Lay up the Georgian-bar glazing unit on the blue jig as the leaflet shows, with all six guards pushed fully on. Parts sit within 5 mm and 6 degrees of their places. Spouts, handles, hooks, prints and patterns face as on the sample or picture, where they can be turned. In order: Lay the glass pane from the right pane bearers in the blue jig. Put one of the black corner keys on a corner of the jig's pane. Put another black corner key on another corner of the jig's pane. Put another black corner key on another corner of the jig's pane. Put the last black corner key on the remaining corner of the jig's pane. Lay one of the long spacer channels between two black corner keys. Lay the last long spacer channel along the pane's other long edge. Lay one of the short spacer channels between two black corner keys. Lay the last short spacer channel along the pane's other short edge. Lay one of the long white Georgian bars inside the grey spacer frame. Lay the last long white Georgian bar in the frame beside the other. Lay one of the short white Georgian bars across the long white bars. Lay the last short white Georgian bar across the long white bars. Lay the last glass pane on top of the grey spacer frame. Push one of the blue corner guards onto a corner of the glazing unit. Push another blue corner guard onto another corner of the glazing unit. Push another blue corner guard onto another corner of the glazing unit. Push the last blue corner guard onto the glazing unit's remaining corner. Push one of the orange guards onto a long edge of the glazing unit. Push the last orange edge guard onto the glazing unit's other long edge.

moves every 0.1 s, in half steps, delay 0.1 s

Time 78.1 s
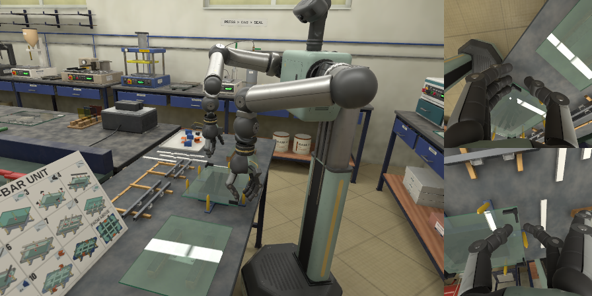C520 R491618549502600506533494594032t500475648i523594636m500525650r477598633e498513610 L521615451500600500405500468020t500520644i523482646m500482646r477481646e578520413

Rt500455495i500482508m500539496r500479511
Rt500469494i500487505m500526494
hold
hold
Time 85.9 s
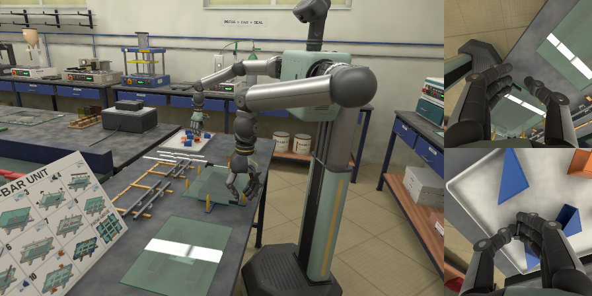C520 R464641691497600496442494419003t500490645i523506646m500510647r477508647e531534683 L521614451500600500405500468020t500520644i523482646m500482646r477481646e578520413

R501490498t500505498m500494498
R503474500
R503460500
R503450500
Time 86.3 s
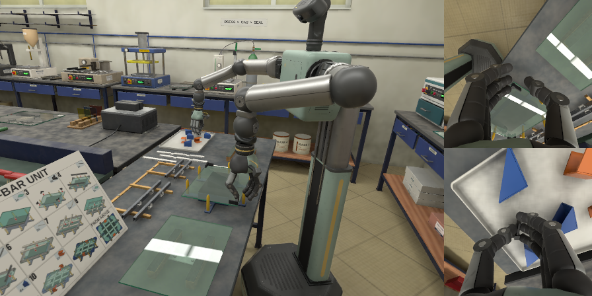C520 R463637691497600496442494419003t500490644i523506646m500510647r477507646e532533684 L521615451500600500405500468020t500520644i523482646m500482646r477481646e578520413

R501450498
R501458498
R501470498
R503484500
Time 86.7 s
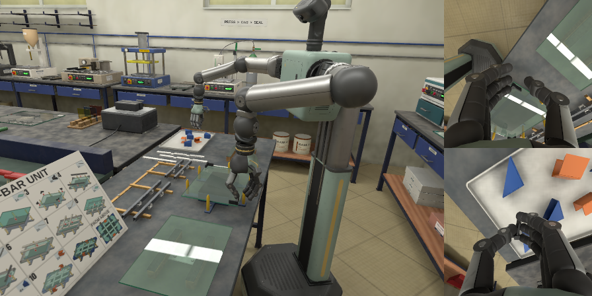C520 R463627691497600496442494419003t500490644i523506646m500510647r477507646e535528686 L521614451500600500405500468020t500520644i523482646m500482646r477481646e578520413

hold
R503498500
hold
hold
B500505496
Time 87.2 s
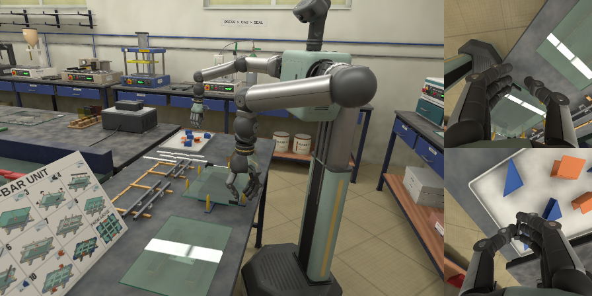C520 R463627691497600496442495419003t500490644i523506646m500510647r477507646e535528686 L521614451500600500405500468020t500520644i523482646m500482646r477481646e578520413

B501513489
B501524481
B502533474
B503541468
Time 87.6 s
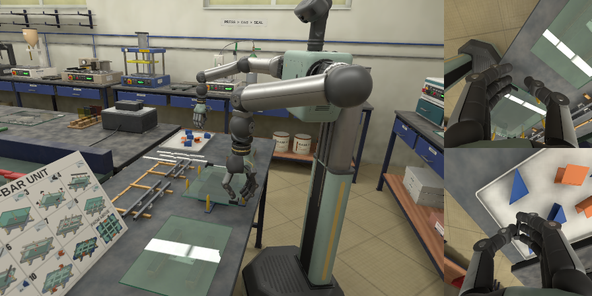C520 R471627690497600495437494422003t500490644i523506646m500510647r477507646e542528680 L516614447500600500404500473020t500520644i523482646m500482646r477481646e572521406

B504548462
B504554456
B505560451
Rt500504499m500493497 B505564448
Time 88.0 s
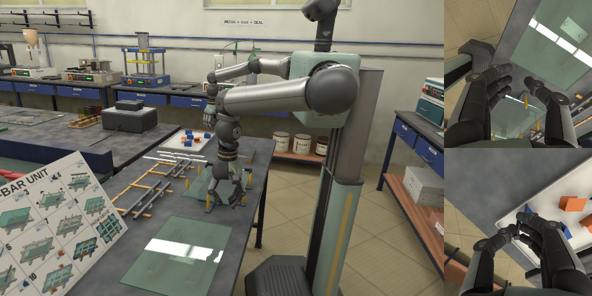C520 R491627683496600496428494431003t500490644i523506646m500510647r477507646e559528665 L504614437500600500401500486020t500520644i523482646m500482646r477481646e553521389

B506567446
B506567445
B506568445
B506568445
